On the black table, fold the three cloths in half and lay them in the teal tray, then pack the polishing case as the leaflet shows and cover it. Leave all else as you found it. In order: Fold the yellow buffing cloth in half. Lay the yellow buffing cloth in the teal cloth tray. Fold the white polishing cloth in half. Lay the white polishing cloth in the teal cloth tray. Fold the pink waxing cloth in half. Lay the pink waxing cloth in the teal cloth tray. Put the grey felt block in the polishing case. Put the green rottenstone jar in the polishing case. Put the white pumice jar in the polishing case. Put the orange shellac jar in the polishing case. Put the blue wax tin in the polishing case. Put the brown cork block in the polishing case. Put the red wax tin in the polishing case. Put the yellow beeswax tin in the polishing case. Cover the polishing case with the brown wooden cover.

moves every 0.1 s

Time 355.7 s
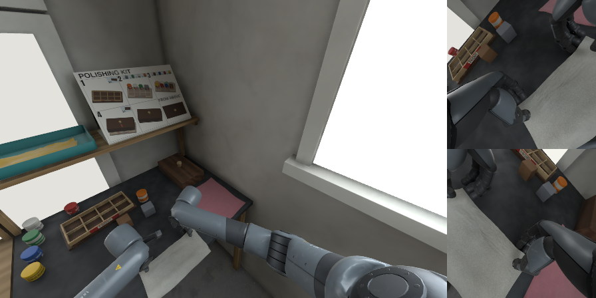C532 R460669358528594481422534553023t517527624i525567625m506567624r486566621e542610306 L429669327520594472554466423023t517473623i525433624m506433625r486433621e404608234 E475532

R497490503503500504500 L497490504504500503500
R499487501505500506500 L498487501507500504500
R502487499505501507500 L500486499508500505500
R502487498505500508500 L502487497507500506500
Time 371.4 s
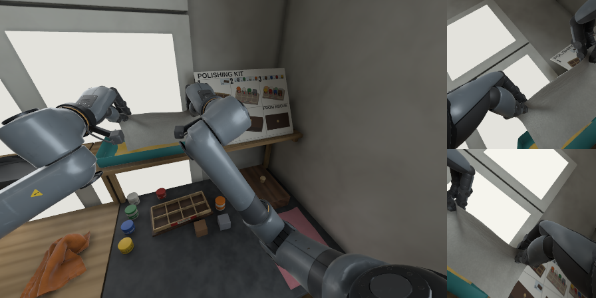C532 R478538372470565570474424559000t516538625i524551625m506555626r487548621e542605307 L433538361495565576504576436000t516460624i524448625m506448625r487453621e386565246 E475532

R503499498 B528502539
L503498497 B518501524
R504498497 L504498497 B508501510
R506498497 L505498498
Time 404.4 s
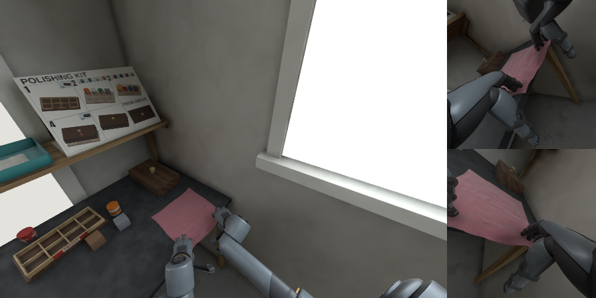C532 R497676370496598518460482590096t517487622i529606623m506608624r482607621e564626269 L467675335494599512522514403096t516513622i529396624m506393625r482393621e411608245 E475532

hold
Rm500487502 Li500497499
hold
Rm500486502
hold
Li500501500
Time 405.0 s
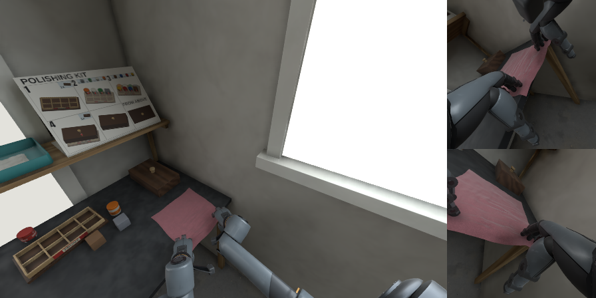C532 R497676370496598518460482590096t517487622i529606623m506608624r482607621e564626269 L467675335494599512522514403096t516513622i529393623m506393625r482393621e411608245 E475532

Li500501500
hold
Li500498499
Rm500486502 Li500497499
hold
Li500497499
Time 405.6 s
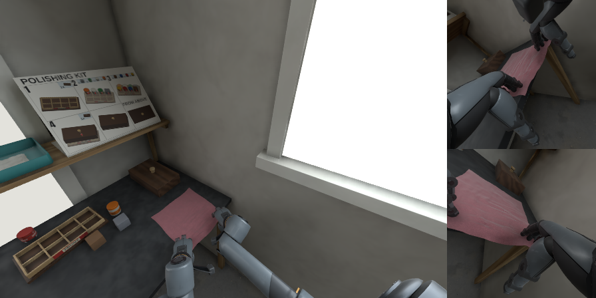C532 R497675370496598518460482590096t517487622i529606623m506607624r482607621e564626269 L467675335494599512522514403096t516513622i529395624m506393625r482393621e411608245 E475532

Lm500513501
Rm500486502 Li500499500
Li500501500
hold
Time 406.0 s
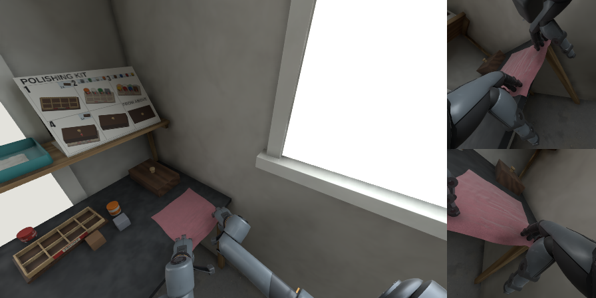C532 R497675370496598518460482590096t517487622i529606623m506607624r482607621e564626269 L467675335494599512522513403096t516513622i529394623m506393624r482393621e411608245 E475532

hold
hold
hold
Lm500513502
hold
Rm500485502
hold
hold
hold
Rm500486502
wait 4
Lm500513503
hold
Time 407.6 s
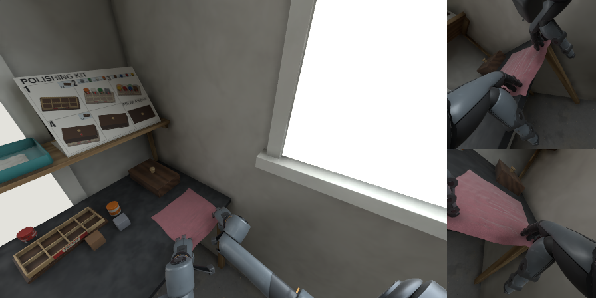C532 R497675370496598518460482590096t517487622i529606623m506607625r482607621e564626269 L467675335494599512522513403096t516513622i529394623m506393624r482393621e411608245 E475532

hold
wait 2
Rm500487502 L500507497
L501506495m500513501
L501506494
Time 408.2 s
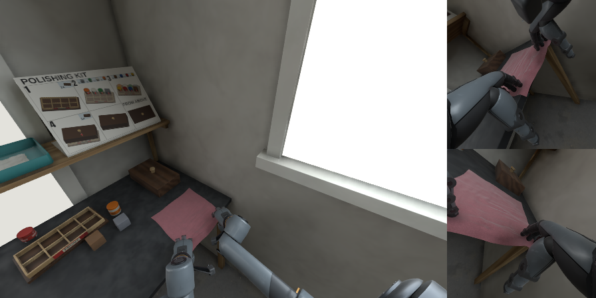C532 R497675370496598518460482590096t517487622i529606623m506606625r482607621e564626269 L467675334494599512522514403096t516513622i529394623m506393625r482393621e411608245 E475532

L502506493m500514501
L502506493
Rm500488502 L502506493
L502506493
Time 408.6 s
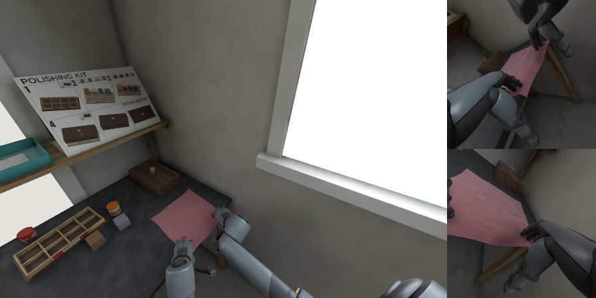C532 R497675370496598518460482590096t517487622i529606623m506606625r482607621e564626269 L468675333493599512522513403096t516513622i529394623m506392624r482393621e411609244 E475532

L502506493
L502506494
Rm500488502
Lm500515502
hold
hold
Rm500489502
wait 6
Lm500516501
hold
Lm500516502
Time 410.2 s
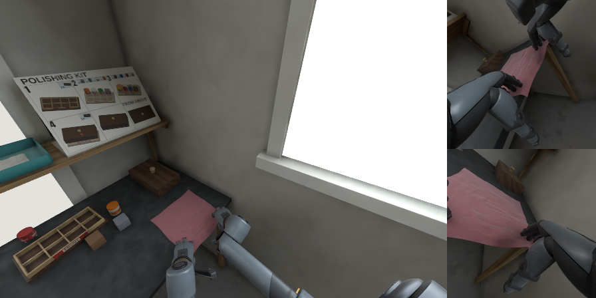C532 R497675370496598518460482590096t517487622i529606623m506607624r482607621e564626269 L468675332493599512522514403096t516513622i529394623m506394624r482393621e411609243 E475532

Rm500489501
hold
Lm500514502
hold
hold
hold
hold
Rm500490502
hold
Lm500513502
hold
L501506497
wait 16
Lm500513502
hold
Lm500513503
hold
hold
Lm500512502
hold
hold
Lm500512501
hold
hold
hold
hold
Rm500489501
hold
hold
hold
Rm500489502
hold
hold
hold
hold
Lm500511501
hold
hold
